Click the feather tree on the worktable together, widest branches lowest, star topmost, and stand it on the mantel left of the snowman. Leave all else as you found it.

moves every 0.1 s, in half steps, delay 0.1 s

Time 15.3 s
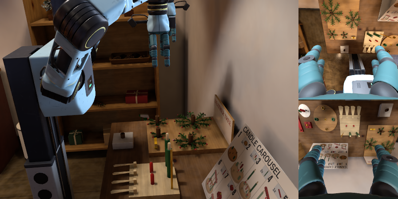C523 R506558466500600500495500600112t519434631i519566631m481566631r481434631e460521407 L517556541500600500505500400111t519566631i519434631m481434631r481566631e459516588

E593577
E564553
hold
hold
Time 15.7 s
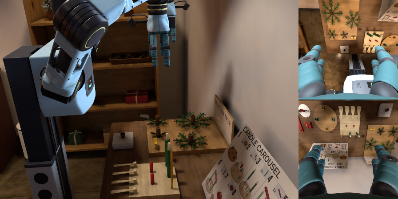C523 R505558466500600500495500600112t519434631i519566631m481566631r481434631e460521407 L517555541500600500505500400111t519566631i519434631m481434631r481566631e459516588

hold
hold
hold
hold
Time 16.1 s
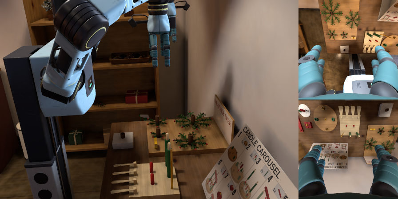C523 R505558466500600500495500600112t519434631i519566631m481566631r481434631e460521407 L517556541500600500505500400111t519566631i519434631m481434631r481566631e459516588

R497508492 L505520512500506500500t500497500i500503500m500503500r500497500
R498516483 L513544523500512500500t500493502i500511503m500511503r500489503
R500526475 L524572537500520500500t500496500i500504500m500504500r500495500
R500530470 L531590545500524500500t500496500i500504500m500504500r500496500
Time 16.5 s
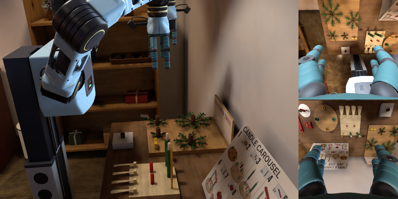C523 R505560464500600500495500600112t519434631i519566631m481566631r481434631e460522406 L519560543500600500500500400107t519562632i519439632m481439632r481561632e460518590

R500536466 L536602553500528500500t500498499i500501499m500501499r500499499e519540537
R498542461 L537608555500528500500t500491499i500508499m500508499r500492499e520542535
R499546454 L536610557501530498500t500492501i500513502m500513502r500487502e524552540
R498550452e497546458 L536610557501530498500t500478502i500533501m500533501r500466501e528564542
